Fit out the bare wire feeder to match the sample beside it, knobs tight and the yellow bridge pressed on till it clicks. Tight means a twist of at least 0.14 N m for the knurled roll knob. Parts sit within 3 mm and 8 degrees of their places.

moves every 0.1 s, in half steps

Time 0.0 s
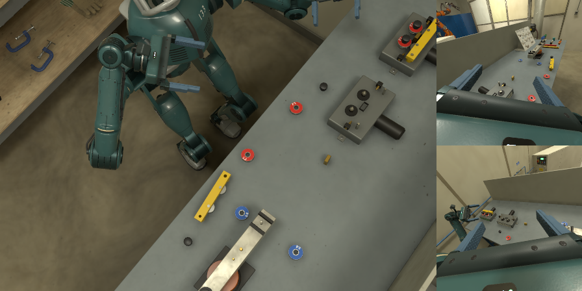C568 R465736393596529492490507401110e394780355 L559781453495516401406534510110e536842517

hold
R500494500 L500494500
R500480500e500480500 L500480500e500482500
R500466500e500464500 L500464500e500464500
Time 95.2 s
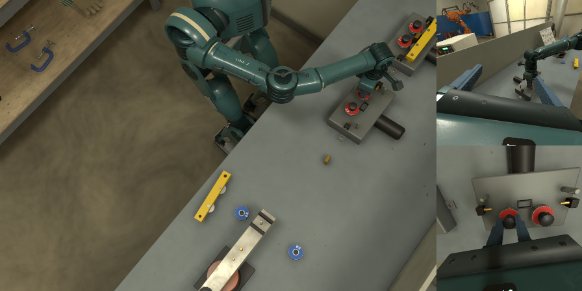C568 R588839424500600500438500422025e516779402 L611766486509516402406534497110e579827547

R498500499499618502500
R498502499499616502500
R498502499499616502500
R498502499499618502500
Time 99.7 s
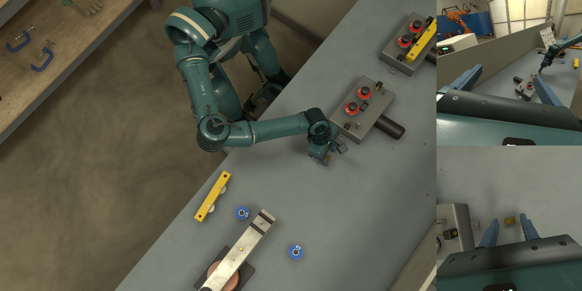C568 R555848370529594481446500416045e468777366 L611766486509516402406534497110e579827547

R500524500
R500520500500500500500
R500512500
hold
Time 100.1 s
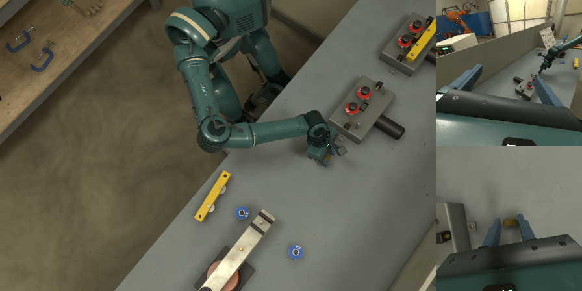C568 R555852369529594481446500416036e469780366 L611766486509516402406534497110e579827547

hold
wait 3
R500502500500500500464
hold
hold
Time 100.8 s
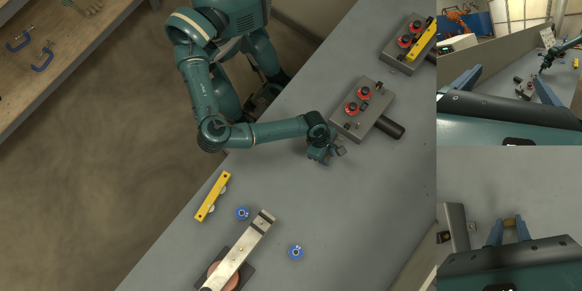C568 R555852369529594481446500416026e469780366 L611766486509516402406534497110e579827547

hold
hold
R503482504
R509462509e504478500
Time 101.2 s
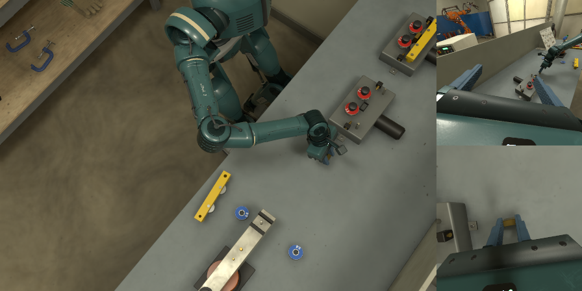C568 R555849370529594481446500416025e469779366 L611766486509516402406534497110e579827547

R520450525500504500500e520470505 Le497498501
R533446544500506500500
R545444559500504500500
R550442567500504500500
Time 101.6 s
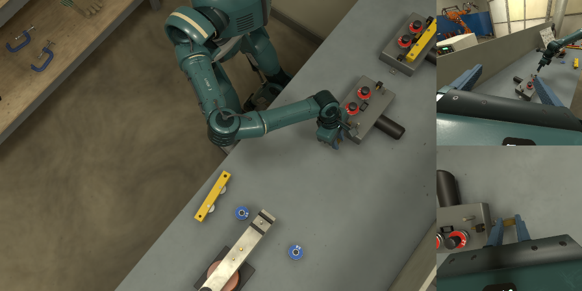C568 R563837380528594481443500418025e476773368 L611766486509516402406534497110e579827547

R552446570500506500500
R556452572500506500500
R557460575498506499500
R558464576498506499500e570476551
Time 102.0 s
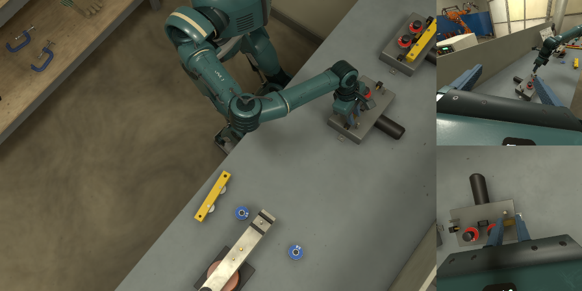C568 R576827397527594479439500421025e491768376 L611766486509516402406534497110e579827547

R558476576500506500500
R553492573500506500500
R541514557501504498500
R526534535501502498500
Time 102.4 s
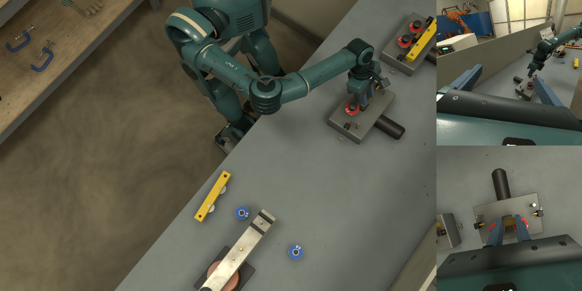C568 R586827411526594478436500423025e505767388 L611766486509516402406534497110e579827547

R514542517
R503540506
R499524502
R498506499500502500500
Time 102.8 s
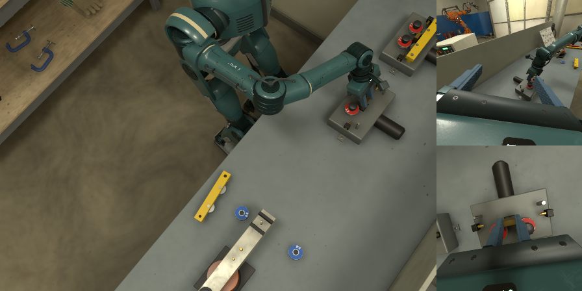C568 R587834412527594478436500423025e507772390 L611766486509516402406534497110e579827547

hold
hold
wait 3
R502504501
R503510502500498500500
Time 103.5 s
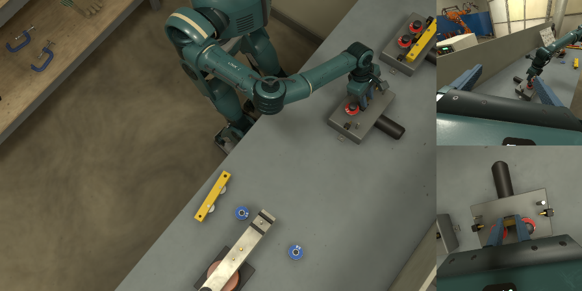C568 R587834412527594478435500424025e508772390 L611766486509516402406534497110e579827547

R502512501
R500512500
R500512500
R500512500
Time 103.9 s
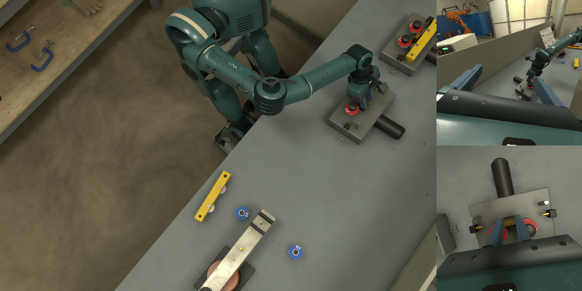C568 R588837412527594478436500423025e508773390 L611766486509516402406534497110e579827547

R500514500
R500514500
R500508500
hold
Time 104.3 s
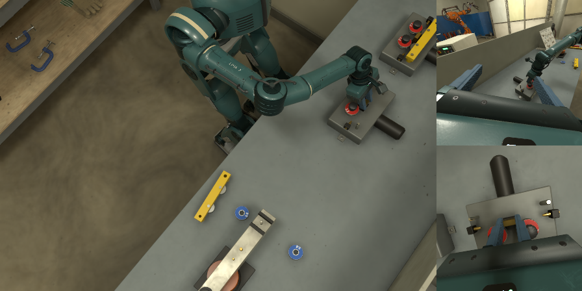C568 R588839412527594478436500423025e508774390 L610766486509516402406534497110e579827547

hold
R500504500500500500510
R500502500500500500507
hold
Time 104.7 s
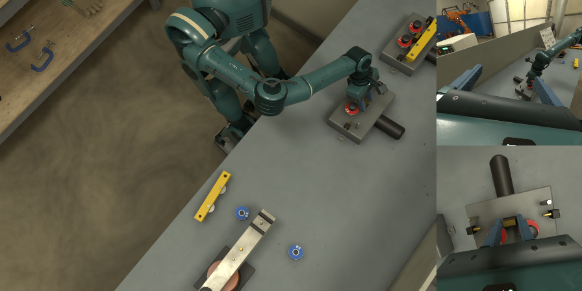C568 R588840412527594478436500423032e508775390 L611766486509516402406534497110e579827547

hold
hold
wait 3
R501476498500502500500
R496450495500506500516
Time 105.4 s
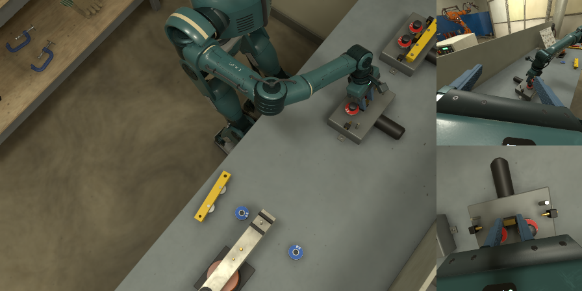C568 R588836412526594477435500424032e508773390 L611766486509516402406534497110e579827547

R479432488498516499500
R458428477498524499500
R430438461498530499500
R407454448498532499500
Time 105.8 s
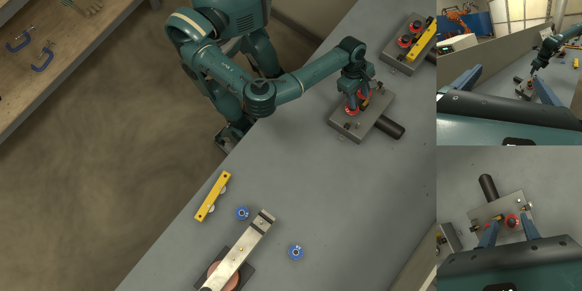C568 R578823407524593472424500435048e501765385 L611766486509515402406534497110e579827547

R396470444497534501500e425466449
R391484441497536501500
R389494440497534501500
R387502439499534502500
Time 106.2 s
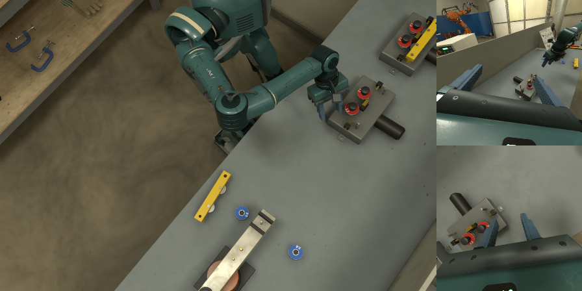C568 R555818395517592466410500457048e483760374 L611766486509515402406534497110e579827547

R387506439499536502500
R388510442497536501500
R388514442497534501500
R388518442497534501500e398512482
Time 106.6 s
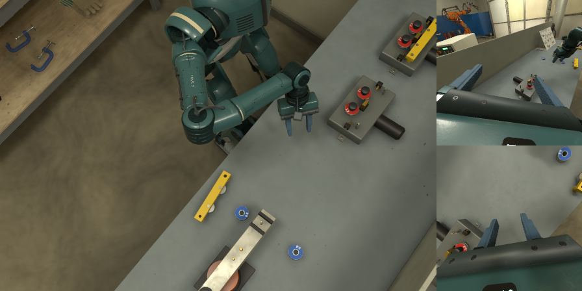C568 R527820380506592461401500485048e461762366 L611766486509515402406534497110e579827547

R388520442497536501500e396512490
R388520442497536501500
R390524443498534503500
R392526444498534503500
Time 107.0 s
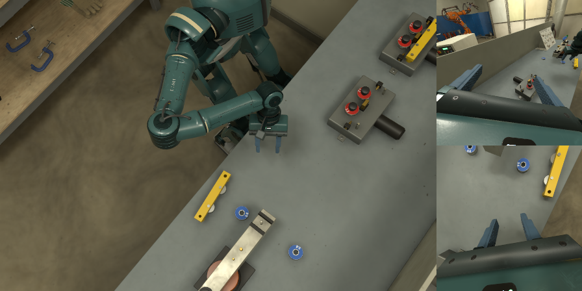C568 R502825368495591459401500512048e438767365 L611766486509516402406534497110e579827547

R391528446497534501500
R391530446497534501500
R391532446496534503500
R394534448496534503500
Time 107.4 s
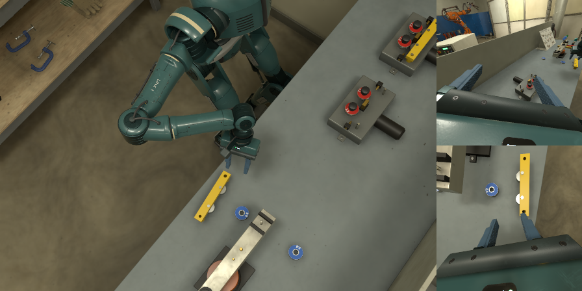C568 R478832356484590461407500537048e415775372 L611766486509516402406534497110e579827547

R406536455497530501500
R423538462497526501500
R452536475499518502500
R478532490499508502500
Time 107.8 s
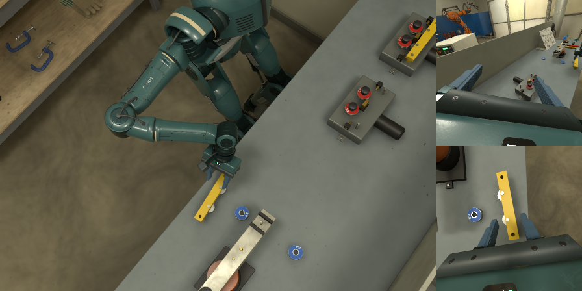C568 R463841349477590463415500553048e403779379 L610766486509516402406534497110e579827547

R495520497
hold
R502500501500500500500
hold
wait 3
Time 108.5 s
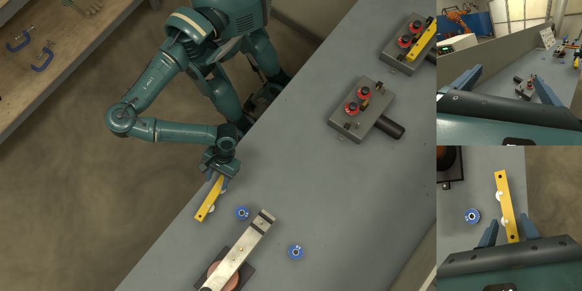C568 R463842349476590463415500553048e403779379 L611766486509516402406534497110e579827547

R500512496
R499524493500502500500
R498530495
R500528496500500500491
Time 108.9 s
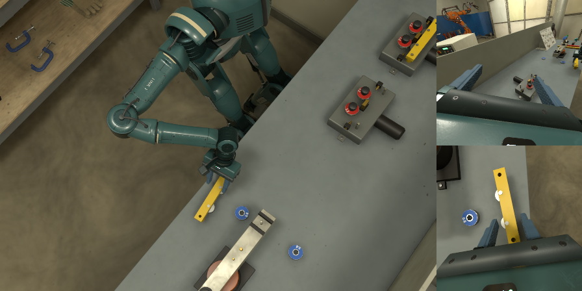C568 R463847348476590463416500554048e404779378 L611766486509516402406534497110e579827547

R501526498
R500522500
R500512500
hold
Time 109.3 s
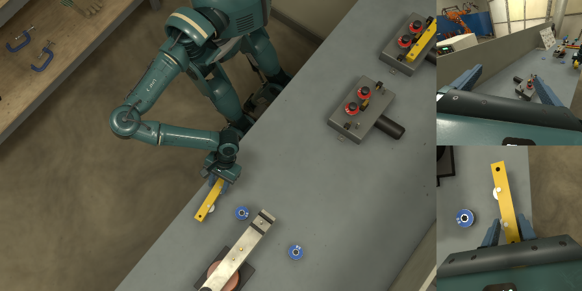C568 R463851348476590463415500553039e406779377 L611766486509516402406534497110e579827547

hold
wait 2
R500502500500500500461
hold
R500502500
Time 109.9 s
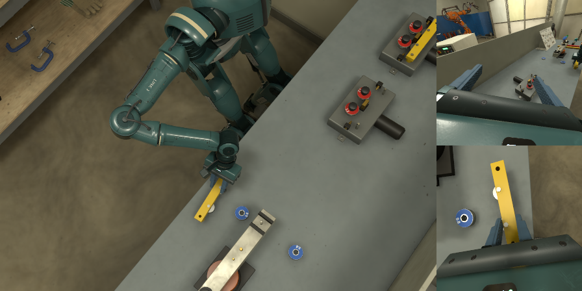C568 R463851348476590463415500553028e406779377 L611766486509516402406534497110e579827547

hold
hold
R506484501500494500500
R518470505500486500500
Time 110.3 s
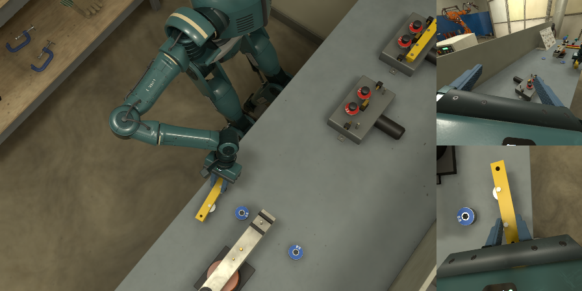C568 R464849348478590463414500551027e405779378 L611766486509516402406534497110e579827547

R542462514498470499500
R570460526498452499500
R592462533499438502500
R604466540499430502500e548480472 Le500498500
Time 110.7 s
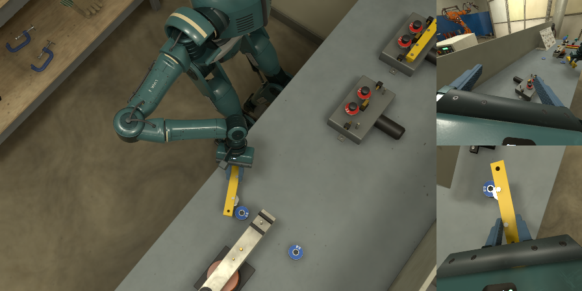C568 R481842354494590457401499513027e410778375 L611766486509516402406534497110e579827547

R609468543498428499500
R608468544498428499500
R609474547500426500500
R611474548500426500500
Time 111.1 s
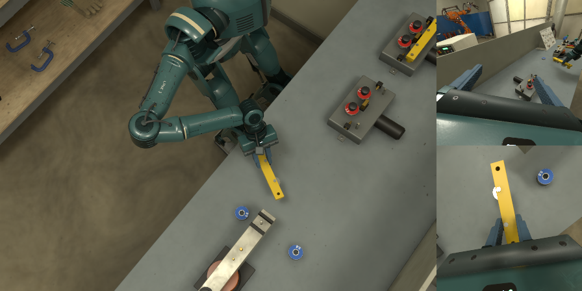C568 R505836364518590460410499457027e422774369 L611766486509516402406534497110e579827547

R610474550501428498500e565474481
R608474549499428497500e570474486
R608474549499428497500e570478489
R607476551501428498500e571480492
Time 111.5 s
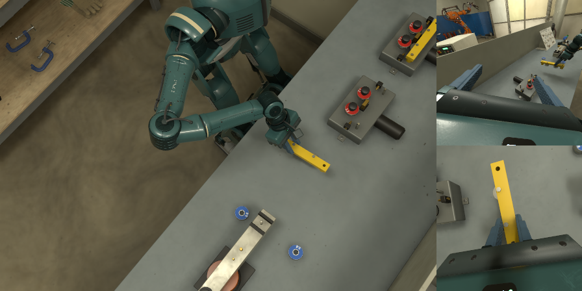C568 R529831375536590477446500416027e437768365 L611766486509516402406534497110e579827547

R607476551499428497500e580484496
R607478551499428497500e581486499
R606478552501428498500e585490504
R606478552501428498500e589498509
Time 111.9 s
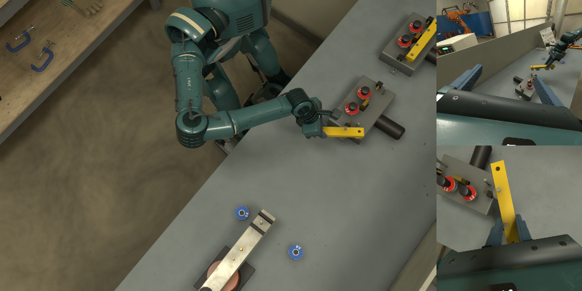C568 R553826386543591500500500400027e456765365 L611766486509516402406534497110e579827547

R606480552502428497500e597508515
R604482551502428497500
R601484549500428496500
R597488547500432496500
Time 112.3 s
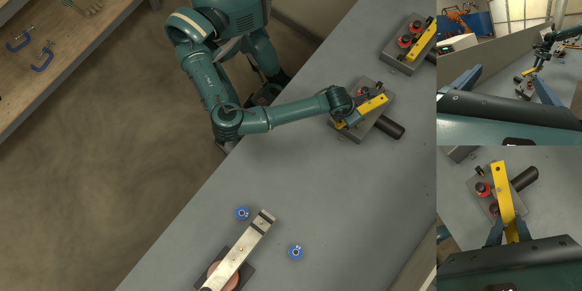C568 R575823397536590523554500416027e479768370 L611766486509516402406534497110e579827547

R582494541501442498500
R564502533501454498500
R535516519502472497500
R512526507501488498500
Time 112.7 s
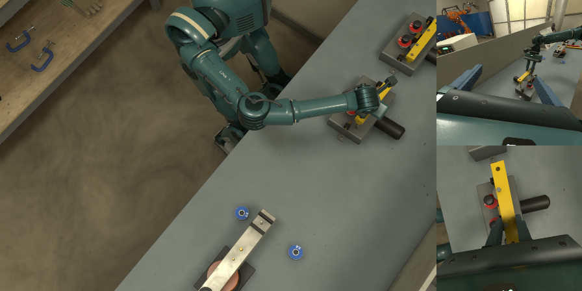C568 R587826404528590533576500435027e497774380 L611766486509516402406534497110e579827547

R503516499
R500502500501500498500
hold
hold
hold
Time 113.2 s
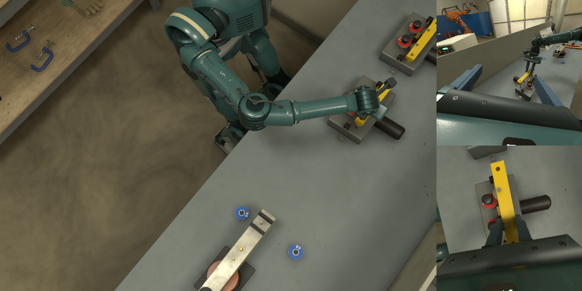C568 R587827403528590533576500435027e497775380 L611766486509516402406534497110e579827547

R498498499501500498500
hold
hold
hold
R499502502503500499500
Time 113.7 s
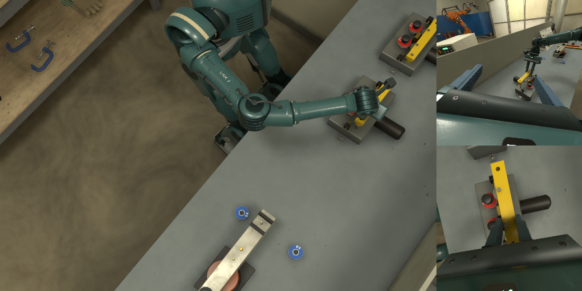C568 R587827403529590533576499436027e497775380 L611766486509516402406534497110e579827547

R499506502504500497500
R498510499
R500510500
R500512500
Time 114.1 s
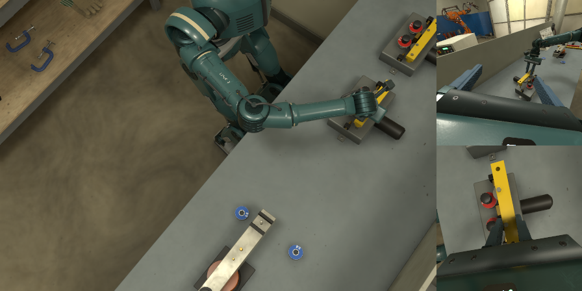C568 R587830403529589534576500435027e496777379 L611766486509516402406534497110e579827547

R500512500
R500506500
hold
hold
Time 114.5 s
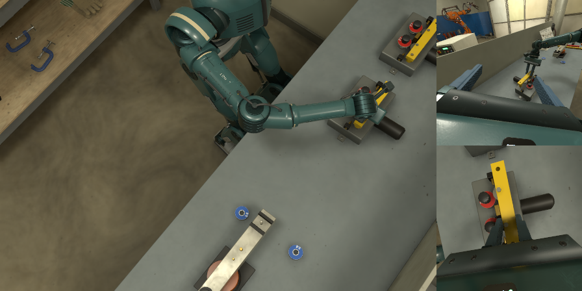C568 R587832403529589534576500436027e496778379 L611766486509516402406534497110e579827547

R499508502
R499520502
R500526500
R500524500503500499500
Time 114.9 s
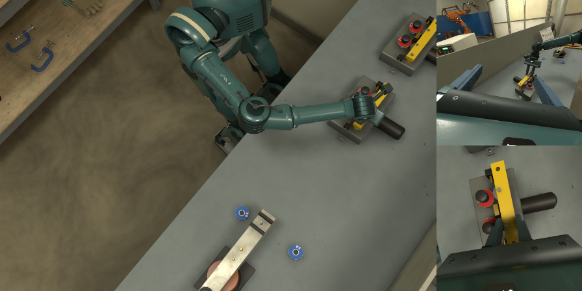C568 R587835403529589534577499436027e497780380 L611766486509516402406534497110e579827547

R497522501
R499520502
R499522502
R499528502
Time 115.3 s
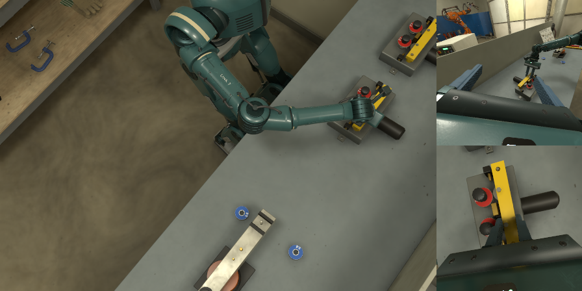C568 R587838403530589535577499436027e497782380 L610766486509516402406534497110e579827547

R499532502
R499534502
R499534502
R499534502
hold
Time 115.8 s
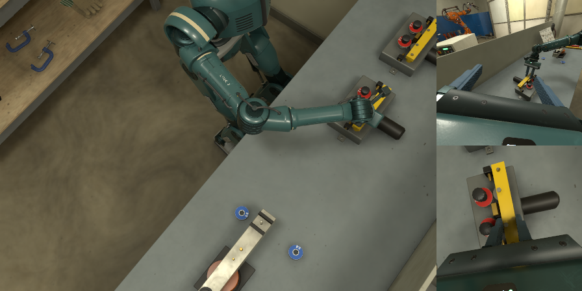C568 R587838403531588535577499436027e496782379 L610766487509515402406534497110e579827547

hold
R499514502
R500496500
R499492502
hold
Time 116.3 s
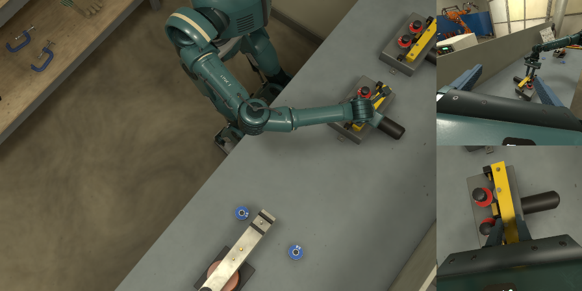C568 R587838403530589535577500436027e496782379 L611766486509516402406534497110e579827547

hold
hold
R499496502499500502510
R499498502499500502507
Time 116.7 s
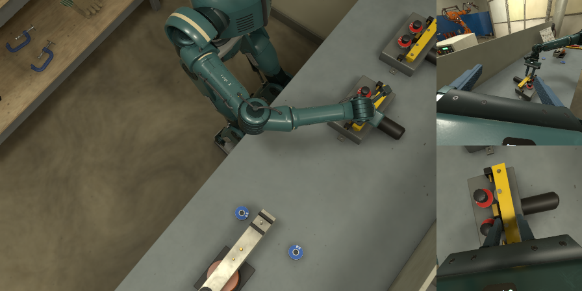C568 R587837404530589535577499436034e496781379 L611766486509516402406534497110e579827547

R498504499499500502500
R499506497
hold
hold
hold
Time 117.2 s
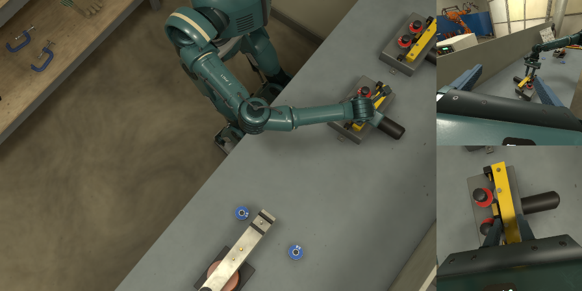C568 R587838403530589535577500436034e497782380 L611766486509516402406534497110e579827547

hold
hold
R500480500500502500500
R497460498500508500540
R480450498499524502540e472456480
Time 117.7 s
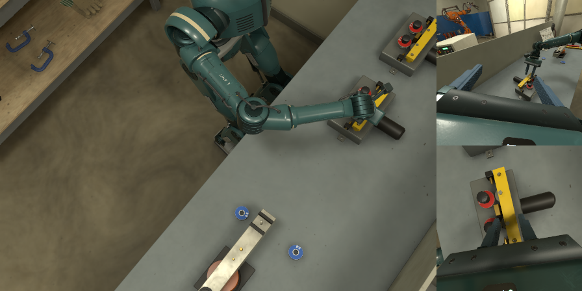C568 R586832403531589533573500432043e496779379 L611766486509516402406534497110e579827547

R462452499499542502540
R437454497497558501532
R420458496498566503500
R414462498500568504500
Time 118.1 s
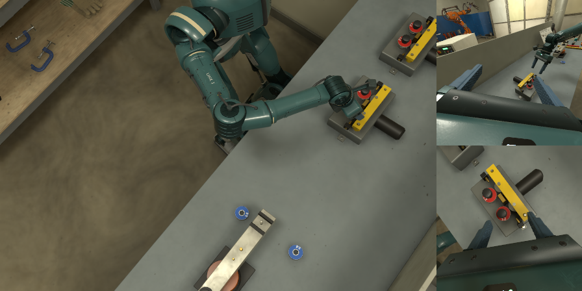C568 R571822403541590515536499407079e481766371 L610766486509516402406534497110e579827547

R419468498500564504500
R435476498501552503500
R453486499501536503500
R475494500501518503500e486484501
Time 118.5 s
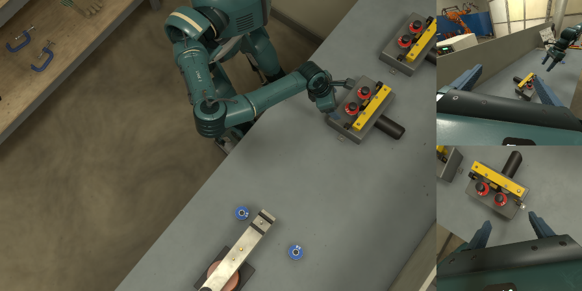C568 R559818403543590502504500400080e470758369 L610766486509516402406534497110e579827547

R493500501499506502500e498488503
R500500500
hold
hold
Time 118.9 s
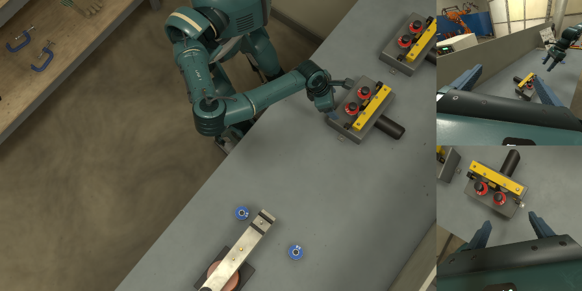C568 R558818403543591500501500400080e469756369 L611766486509516402406534497110e579827547

hold
hold
hold
hold
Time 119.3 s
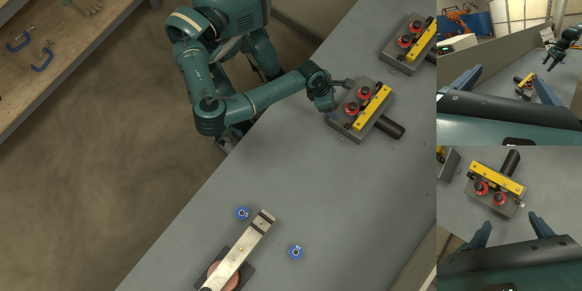C568 R558818403542591500502500400080e469756369 L611766486509516402406534497110e579827547

hold
